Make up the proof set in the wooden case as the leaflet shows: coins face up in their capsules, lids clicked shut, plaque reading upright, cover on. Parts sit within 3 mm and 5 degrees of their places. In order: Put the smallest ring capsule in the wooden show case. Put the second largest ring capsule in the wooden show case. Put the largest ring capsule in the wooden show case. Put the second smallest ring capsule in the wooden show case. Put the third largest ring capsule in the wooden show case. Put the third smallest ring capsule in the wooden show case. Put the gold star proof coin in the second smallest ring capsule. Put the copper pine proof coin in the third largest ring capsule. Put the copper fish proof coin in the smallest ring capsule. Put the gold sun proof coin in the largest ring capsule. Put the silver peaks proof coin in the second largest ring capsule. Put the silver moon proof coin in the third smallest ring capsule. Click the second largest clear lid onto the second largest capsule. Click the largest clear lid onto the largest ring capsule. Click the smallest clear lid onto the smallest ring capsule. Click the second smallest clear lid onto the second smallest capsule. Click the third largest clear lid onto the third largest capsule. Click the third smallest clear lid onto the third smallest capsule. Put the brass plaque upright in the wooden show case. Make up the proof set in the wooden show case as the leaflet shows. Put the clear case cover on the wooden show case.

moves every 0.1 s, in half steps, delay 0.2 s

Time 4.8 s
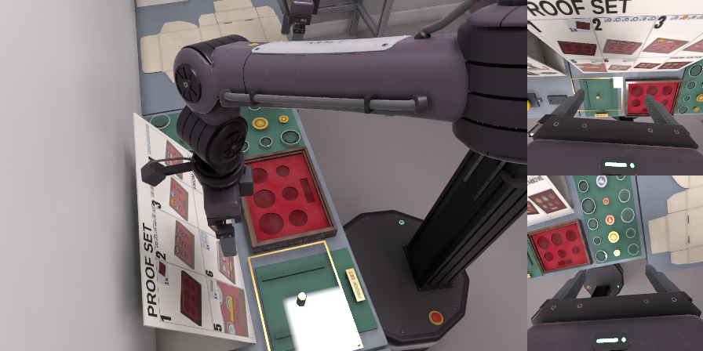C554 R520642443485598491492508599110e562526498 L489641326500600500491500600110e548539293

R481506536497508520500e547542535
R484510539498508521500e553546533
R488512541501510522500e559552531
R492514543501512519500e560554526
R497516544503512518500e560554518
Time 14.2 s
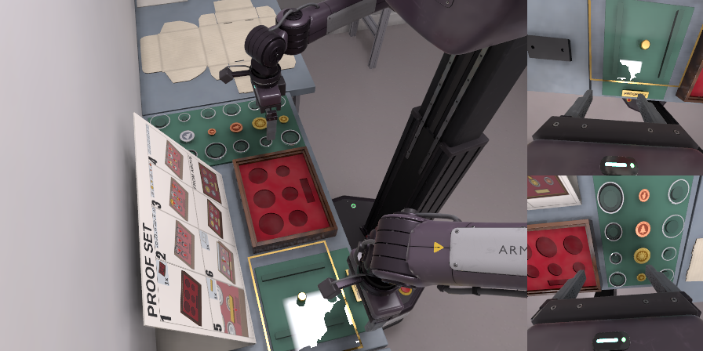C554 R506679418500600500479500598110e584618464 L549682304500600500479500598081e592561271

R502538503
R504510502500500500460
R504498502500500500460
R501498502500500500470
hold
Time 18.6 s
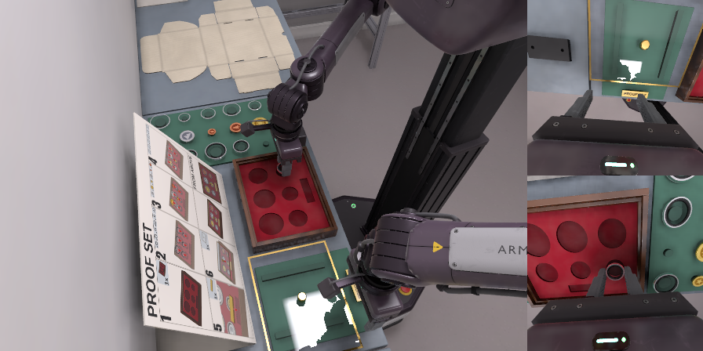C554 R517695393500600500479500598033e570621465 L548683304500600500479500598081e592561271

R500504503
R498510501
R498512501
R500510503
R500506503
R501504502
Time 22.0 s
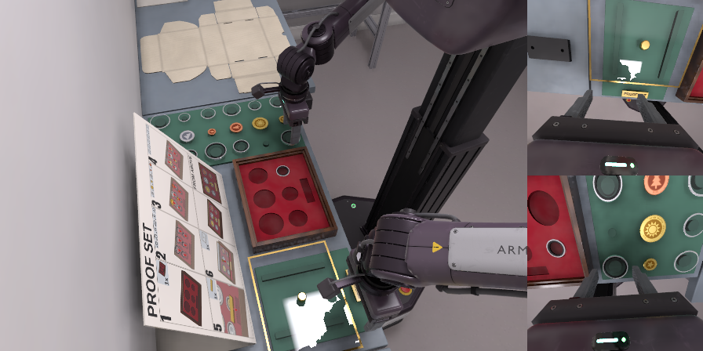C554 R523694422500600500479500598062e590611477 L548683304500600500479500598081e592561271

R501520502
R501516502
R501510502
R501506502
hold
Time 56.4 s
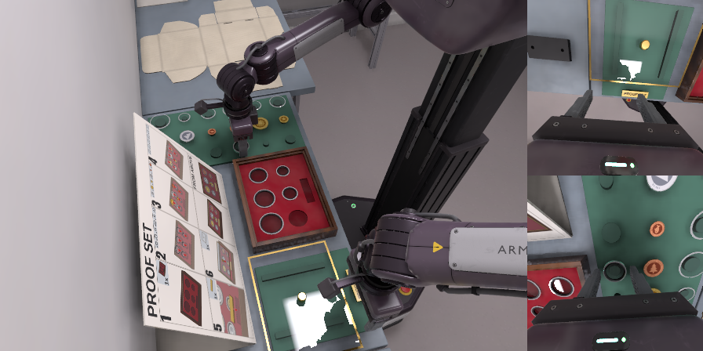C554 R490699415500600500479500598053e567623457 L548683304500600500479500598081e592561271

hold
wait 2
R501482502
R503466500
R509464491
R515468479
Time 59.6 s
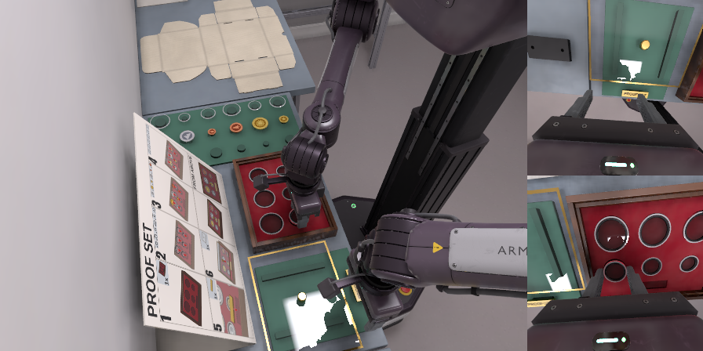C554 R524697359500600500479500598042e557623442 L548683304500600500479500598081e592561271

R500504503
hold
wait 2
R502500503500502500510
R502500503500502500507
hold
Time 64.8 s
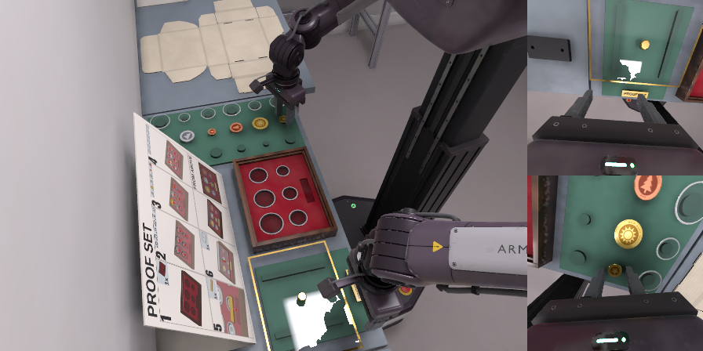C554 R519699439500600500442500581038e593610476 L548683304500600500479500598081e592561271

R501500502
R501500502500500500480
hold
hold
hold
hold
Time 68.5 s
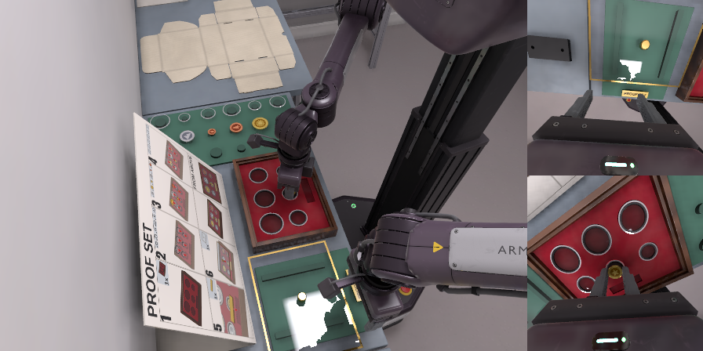C554 R520696376500600501524499597026e563623454 L549682304500600500479500598081e592561271

hold
R504502502
R504506502
R502508503
R501506502
R501502502
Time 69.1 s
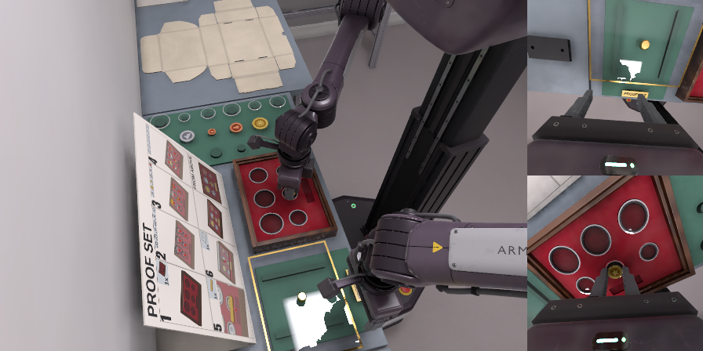C554 R520697376500600501524499597026e563623453 L548683304500600500479500598081e592561271

R501500502498502501510
R501500504498502501507
hold
hold
hold
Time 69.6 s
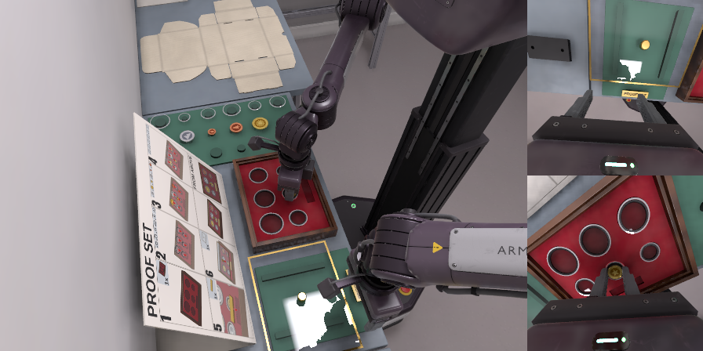C554 R521698376499600500524500597026e563623453 L548683304500600500479500598081e592561271

hold
hold
hold
R501484502
R500470503500498500500
R494468512500496500500
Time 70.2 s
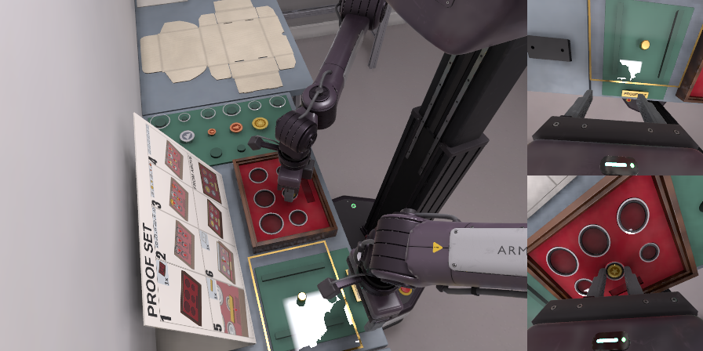C554 R521698376499600500524500597033e563623453 L548683304500600500479500598081e592561271

R487470527500492500514
R475478545499488498500
R466486559499486498500
R458494575500486500500
R452498584501486502500
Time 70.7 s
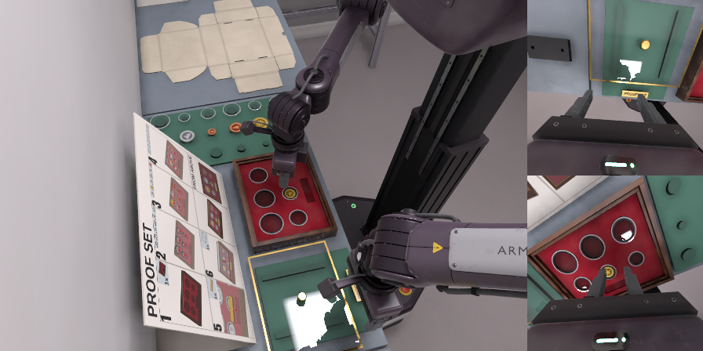C554 R516690383500600500517500598033e564623458 L548683304500600500479500598081e592561271

R450500585500486500500
R450498585500486500500
R450498585500486500500
R449500586500486500500
R449500586501486502500
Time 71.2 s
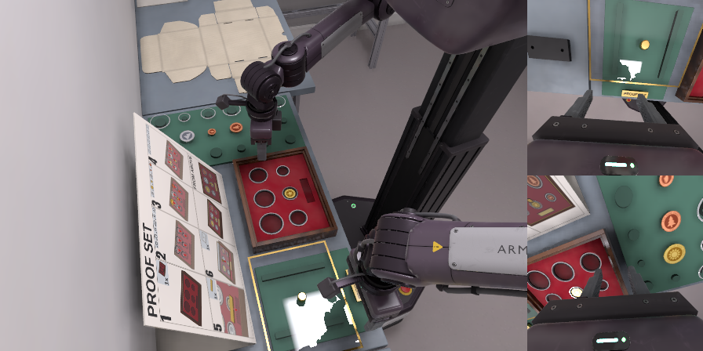C554 R503690405500600500503500600047e573621461 L548683304500600500479500598081e592561271

R452500584501486502500
R456502576500486500500
R464508563500486500500
R475514545501486502500
R484518529501486502500
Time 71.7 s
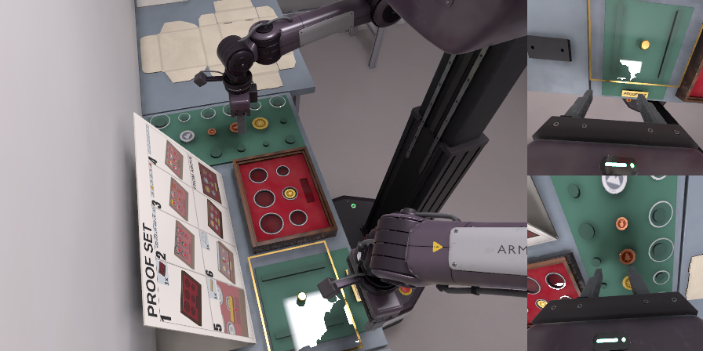C554 R489690427500600499490501599047e575622456 L548683304500600500479500598081e592561271

R493518515500488500500
R499514506500492500500
R501508502
hold
hold
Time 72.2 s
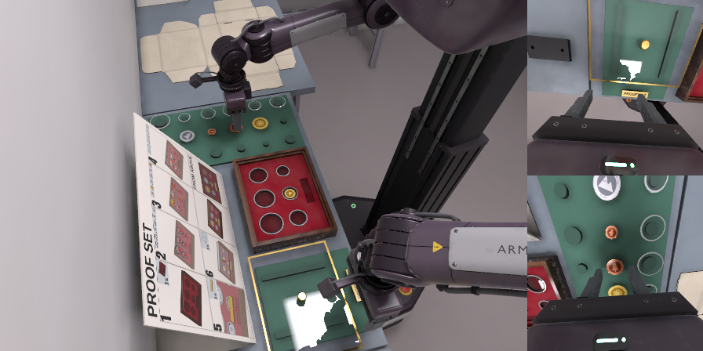C554 R486695432500600500479500598047e572622455 L548683304500600500479500598081e592561271

hold
R501510502
R502520503
R502520503
R501516502
R501512502
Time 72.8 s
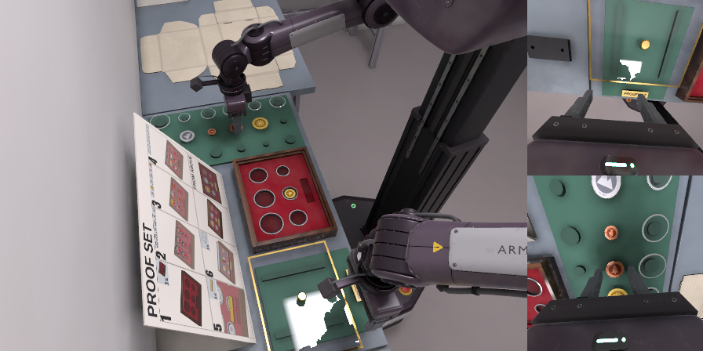C554 R486698432500600500479500598047e571622456 L548683304500600500479500598081e592561271

R501506502
hold
hold
R502500503500500500480
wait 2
R501498502
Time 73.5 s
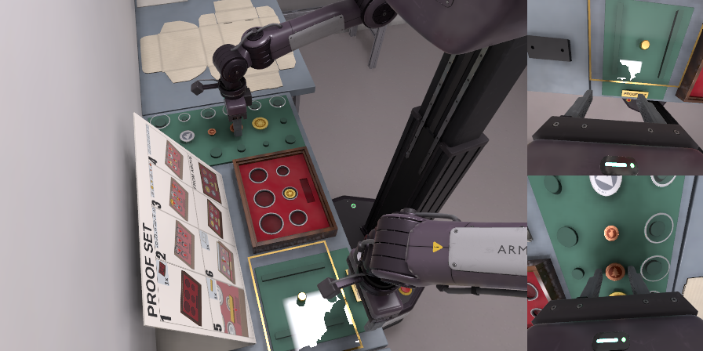C554 R486700432500600500479500598047e571622456 L548683304500600500479500598081e592561271

hold
hold
hold
R501500502500500500490
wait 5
R501480502
R501464502
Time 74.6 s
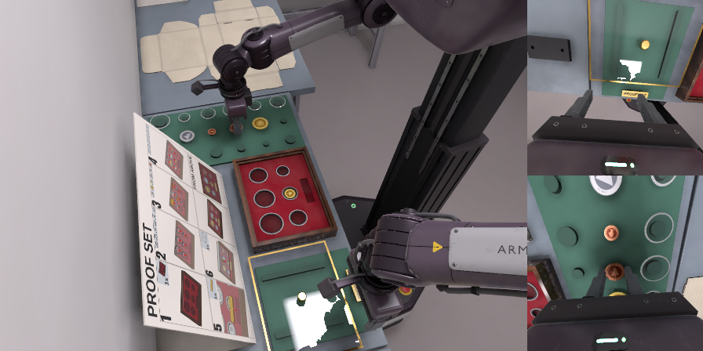C554 R486700432500600500479500598034e570622456 L548683304500600500479500598081e592561271

R506460491
R511462475
R518472453
R523482436
R530492422
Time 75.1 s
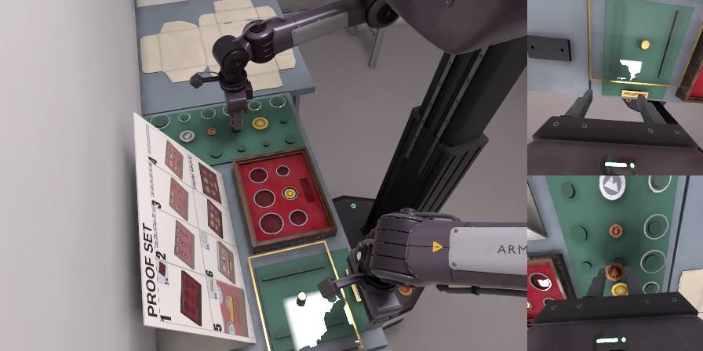C554 R487692429500600500479500598034e573622455 L548683304500600500479500598081e592561271

R533496412
R535500408
R533500409
R530504419
R525508433
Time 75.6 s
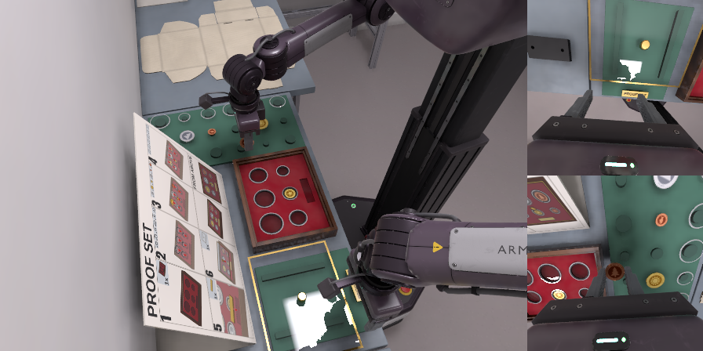C554 R495690407500600501479499598034e569622458 L548683304500600500479500598081e592561271

R519516454
R513520473
R506522488
R502518499
R501508502
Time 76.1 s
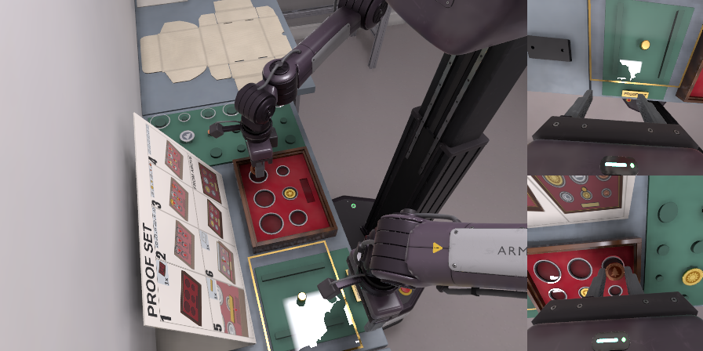C554 R501693390500600500479500598034e563623455 L548683304500600500479500598081e592561271

R501502502
hold
hold
R500502503
R500506503
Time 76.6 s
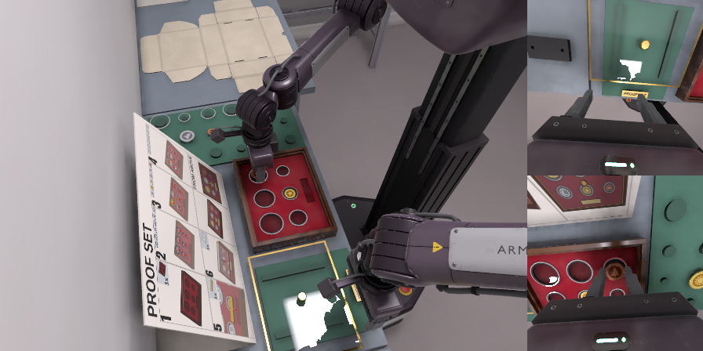C554 R501696390500600500479500598034e563623454 L548683304500600500479500598081e592561271

R501508504
R502506503
R501504502
R501502502500500500510
R501500502500500500508
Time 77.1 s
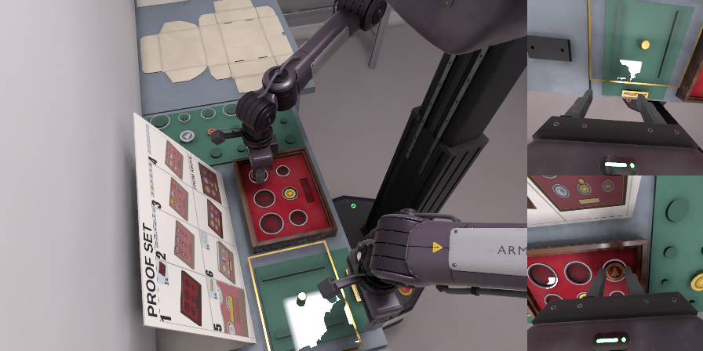C554 R501698390500600500479500598034e563623454 L548683304500600500479500598081e592561271

hold
hold
hold
hold
hold
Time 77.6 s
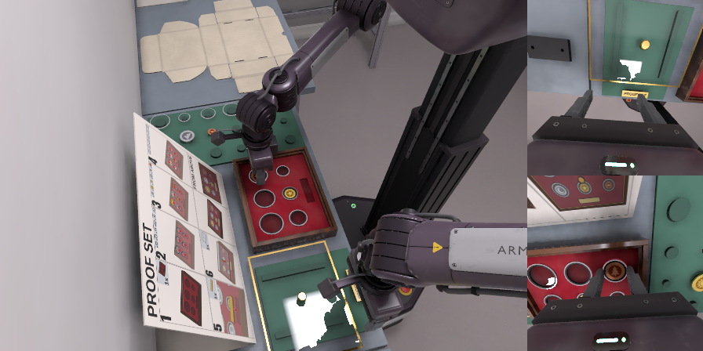C554 R501698390500600500479500598044e562623454 L548683304500600500479500598081e592561271

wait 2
R502484503
R501470504498498501500
R494466512498492501500
R485470523500486500491
R472478537500480500500
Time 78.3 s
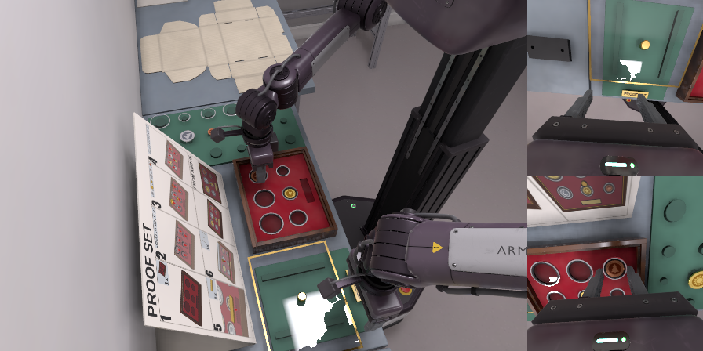C554 R501695390500600500479500598042e563623455 L548683304500600500479500598081e592561271

R462486550500478500500
R452494559500476500500
R446498566500476500500
R445498571500476500500
R444498572500476500500
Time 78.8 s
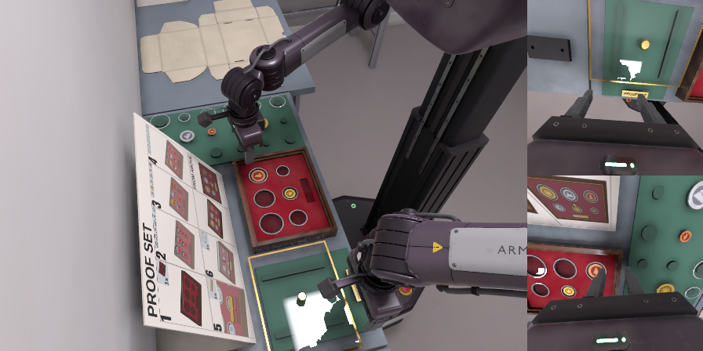C554 R492690401500600500461500592033e565623455 L548683304500600500479500598081e592561271

R445500571501476502500
R444500570501476502500
R451502565500478500500
R460506554500478500500
R472514537501476502500
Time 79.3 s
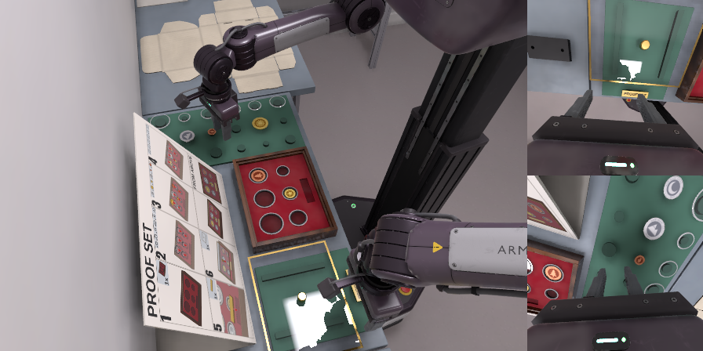C554 R477690420500600500440500580033e560624452 L548683304500600500479500598081e592561271

R483518524501476502500
R494518512500482500500
R499514506500488500500e481500511
R501508502
hold
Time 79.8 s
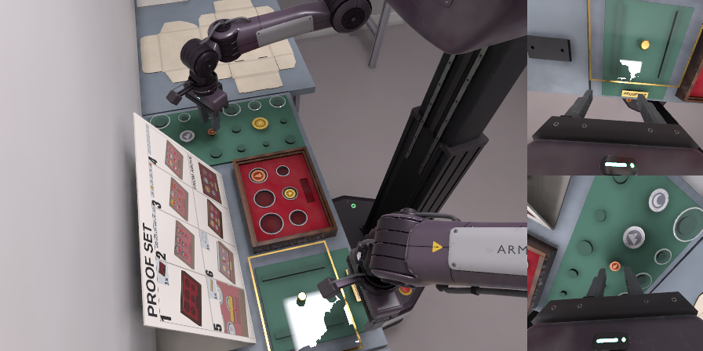C554 R470693429500600500426500567033e554623454 L548683304500600500479500598081e592561271

hold
hold
R501508502
R501520502
R501520502
R501516502
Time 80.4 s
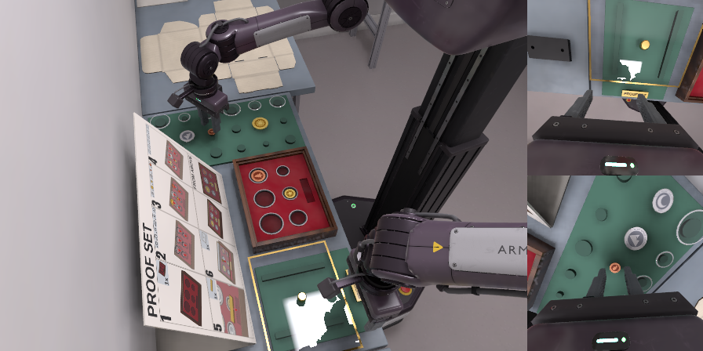C554 R470696429500600500423500564033e552623455 L548683304500600500479500598081e592561271

R501510502
hold
R501500502
R501500502500500500480
hold
hold
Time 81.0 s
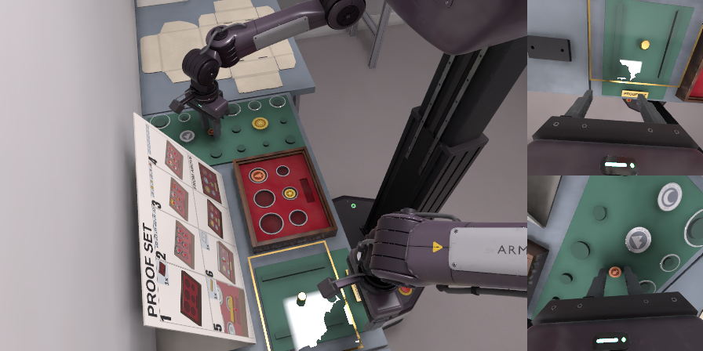C554 R470700429500600500423500564033e551623457 L548683304500600500479500598081e592561271

hold
hold
hold
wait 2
R502482503
R504464502
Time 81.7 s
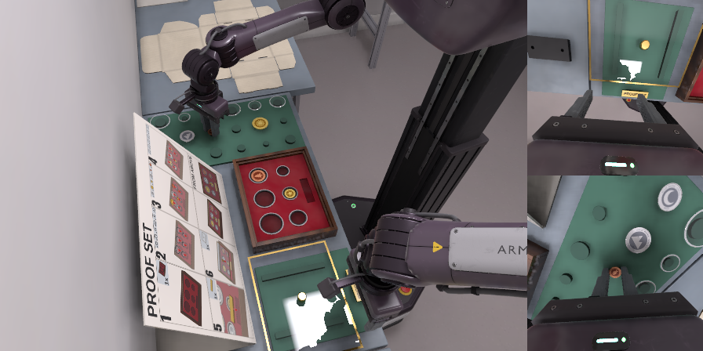C554 R470700429500600500423500564021e551623457 L548683304500600500479500598081e592561271

R509458496500510500500
R518462487500522500500
R532474479500532500500
R543484471500536500500
R552492463500536500500
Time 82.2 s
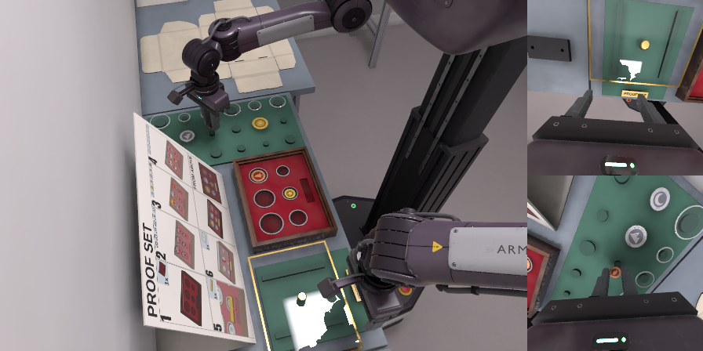C554 R471692427500600500429500570021e555624454 L548683304500600500479500598081e592561271

R558496458500536500500
R563500457500538500500
R563500457499538498500
R560500457499536498500
R560500457500536500500
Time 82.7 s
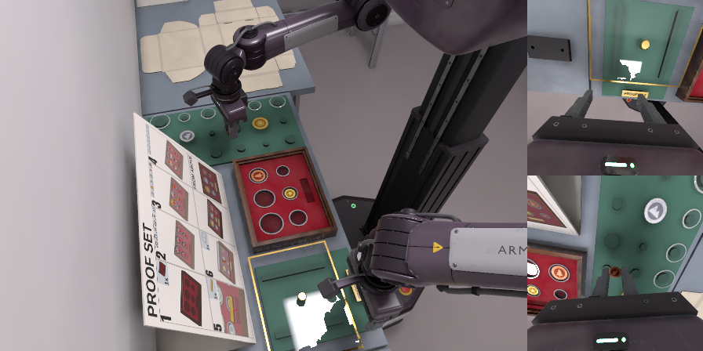C554 R486690416499600501458499591021e566623456 L548683304500600500479500598081e592561271

R560500457498538501500
R563500457498538501500
R560500457500536500500
R560500457499536498500
R552504463499536498500
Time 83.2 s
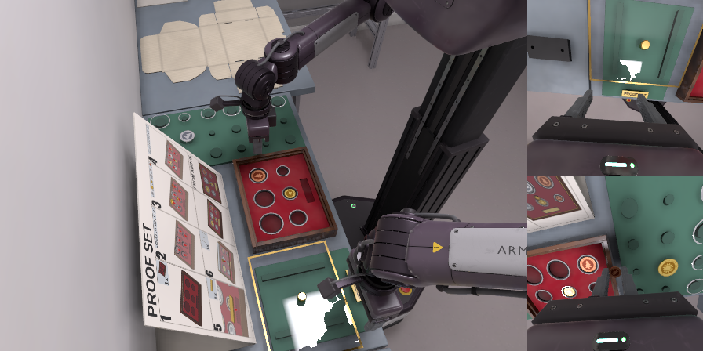C554 R503690404499600500493500600021e572622462 L548683304500600500479500598081e592561271

R545510470500536500500
R531516478500536500500
R521520488498536501500
R509522496498528501500
R504518502500520500500
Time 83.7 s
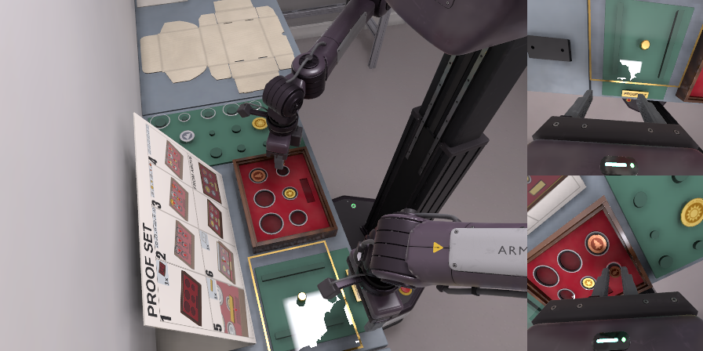C554 R515692394500600501528499596021e570622464 L548683304500600500479500598081e592561271

R501510502500510500500
hold
hold
hold
hold
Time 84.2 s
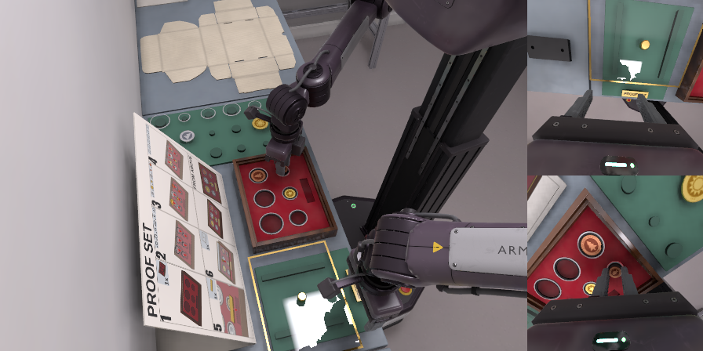C554 R517696393500600500543500590021e571622462 L548683304500600500479500598081e592561271

R501504504
R501508504
R501508504
R501506502
R501504502
R501502502500500500510
R501500502500500500507
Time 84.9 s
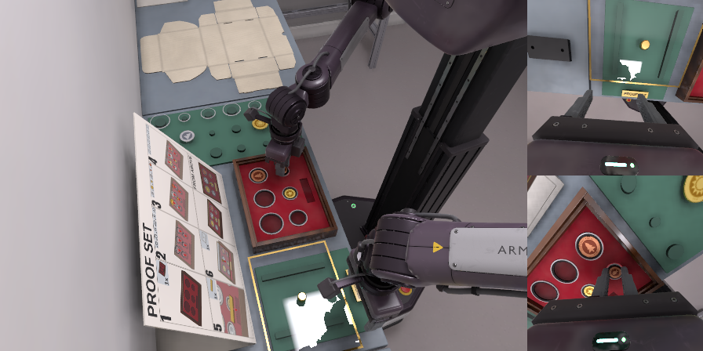C554 R517698393500600500543500590021e571622462 L548683304500600500479500598081e592561271

hold
hold
hold
hold
hold
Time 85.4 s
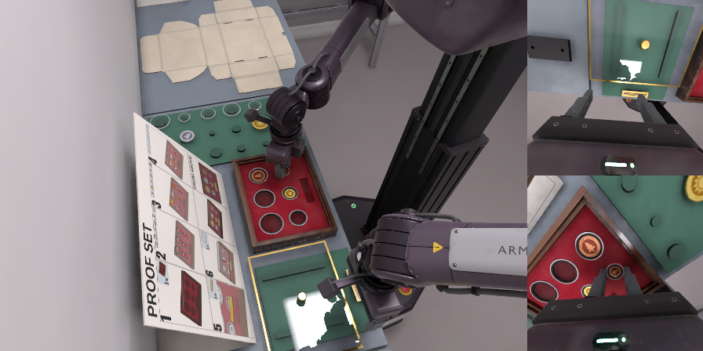C554 R517698393500600500543500590028e571622462 L548683304500600500479500598081e592561271

hold
R500484503
R501470504
R498466514500498500500
R492470530500496500527
R487478551500492500500
R480486568500492500500
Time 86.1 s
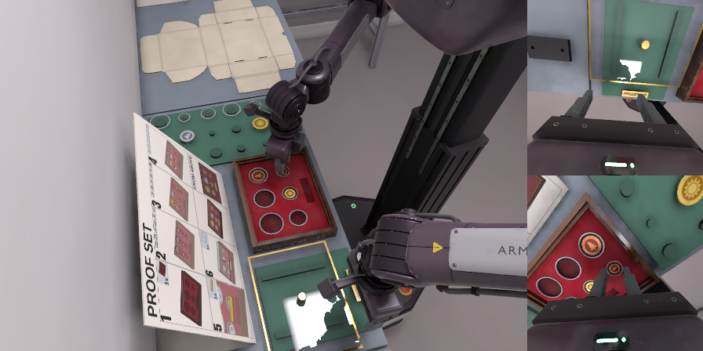C554 R516693394500600500542500591028e571622464 L548683304500600500479500598081e592561271

R473494583500492500500
R471498593500490500500
R470500595500490500500
R470500595500492500500
R476504586500492500500
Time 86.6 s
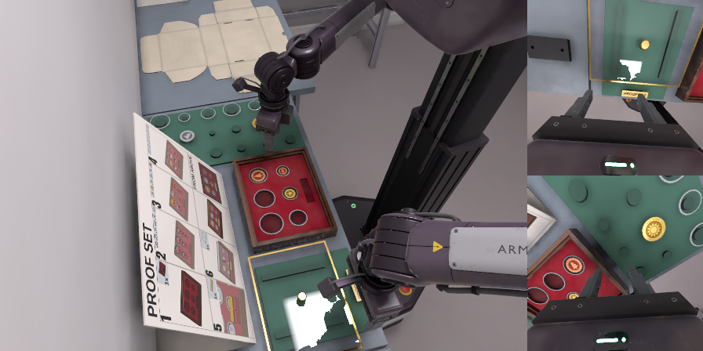C554 R510690413500600500535500594055e581618467 L548682304500600500479500598081e592561271

R478508572500492500500
R486514552500492500500
R491518531501492502500
R497518517501494502500
R499516508500496500500
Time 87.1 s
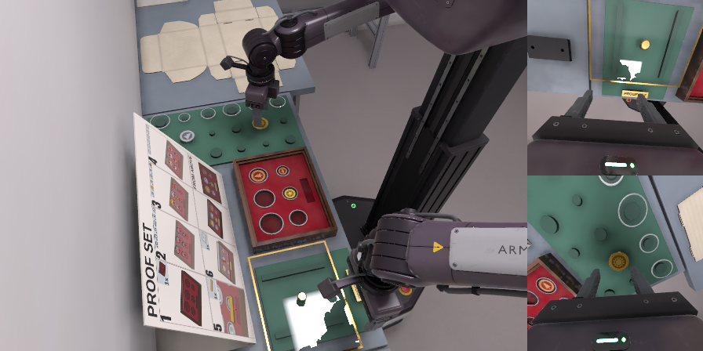C554 R504691433500600500528500596055e589617458 L548683304500600500479500598081e592561271

hold
R500502500500498500500
hold
hold
R502510503
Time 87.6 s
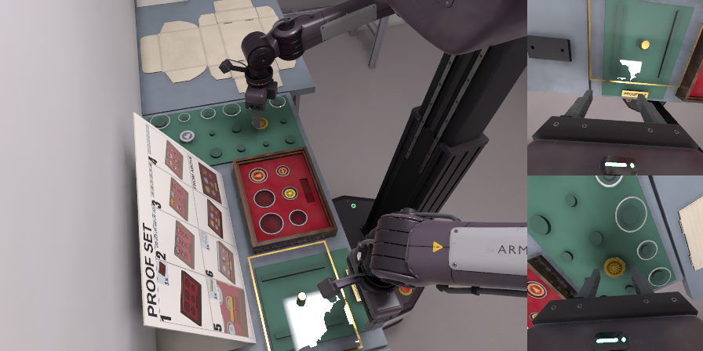C554 R503695436500600500523500597055e588617458 L548683304500600500479500598081e592561271

R504520502
R503520500
R501516502
R501510502
R501506502
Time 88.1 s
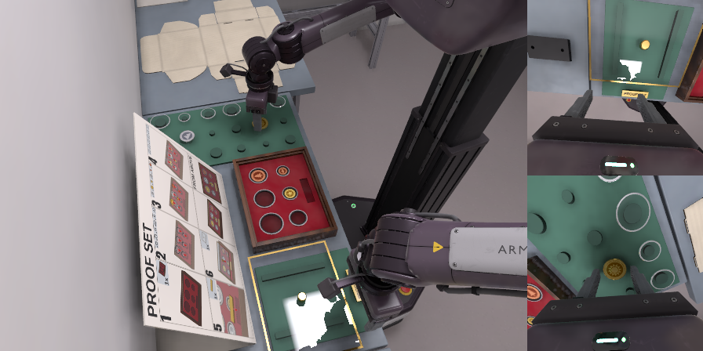C554 R503698436500600500523500597055e587618458 L548683304500600500479500598081e592561271

hold
hold
R502500503500500500480
hold
hold
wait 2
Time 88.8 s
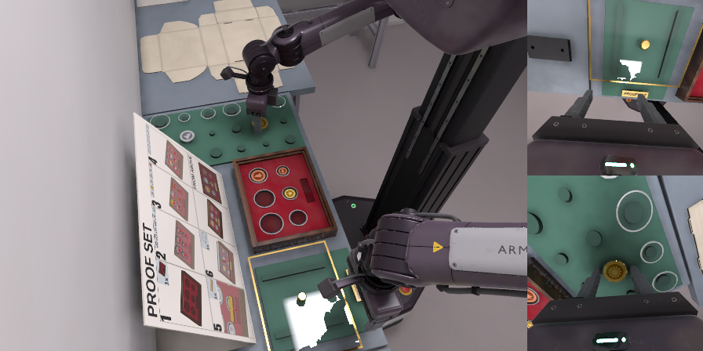C554 R503700436500600500523500597055e587618458 L548683304500600500479500598081e592561271

hold
hold
hold
R501480502
R500464500
R502460489500494500500
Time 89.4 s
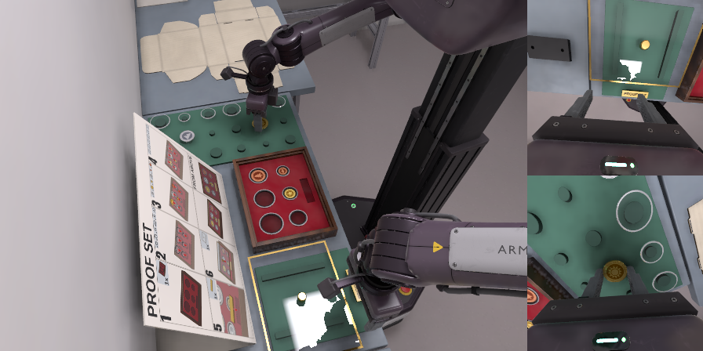C554 R503700436500600500523500597044e587618458 L548683304500600500479500598081e592561271

R503462473500486500500
R504472450500478500500
R504482430500476500500
R505492415500476500500
R508498405499476498500
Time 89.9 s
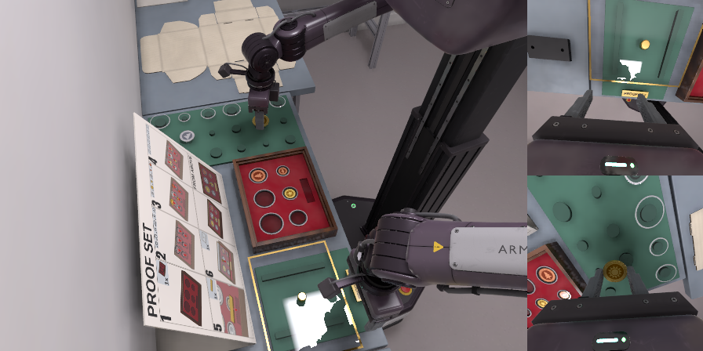C554 R504690427500600500511500599044e586618461 L549683304500600500479500598081e592561271

R509498400497474500500
R511498399498474501500
R511498399498476501500
R509498400497476500500
R508498398499474498500
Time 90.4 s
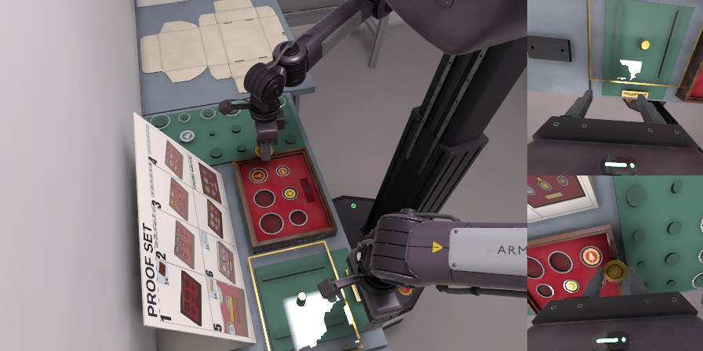C554 R506690400500600501487499599044e572622463 L548683304500600500479500598081e592561271

R508498398500474500500
R509498400498476501500
R509498403497476500500
R507502414499476498500
R507508428500474500500
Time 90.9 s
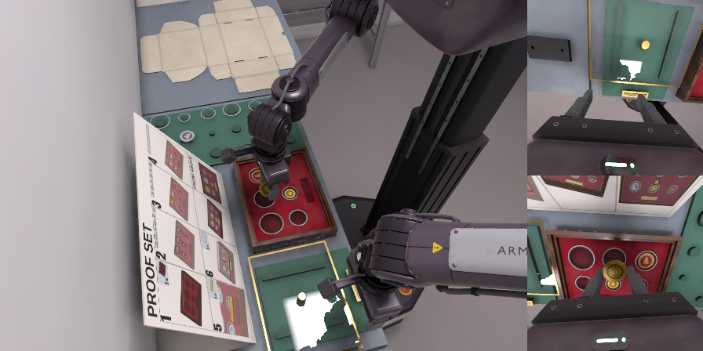C554 R508690374500600501466499594044e557624449 L548683304500600500479500598081e592561271

R507514451498474501500
R503520470497476500500
R502520489497482500500
R502516499498488501500
R502510503500494500500
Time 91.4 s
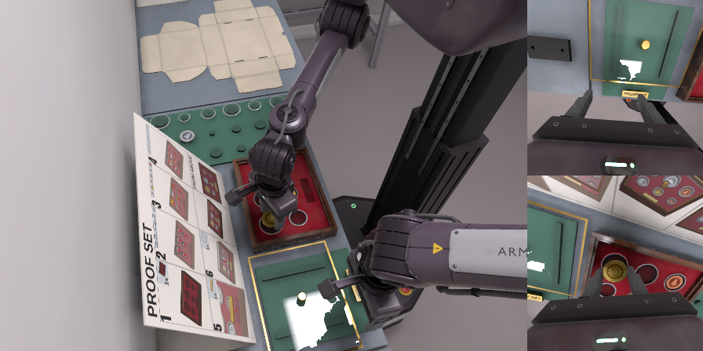C554 R509694356500600500443500582044e550622436 L548683304500600500479500598081e592561271

hold
hold
hold
hold
hold
R501498504
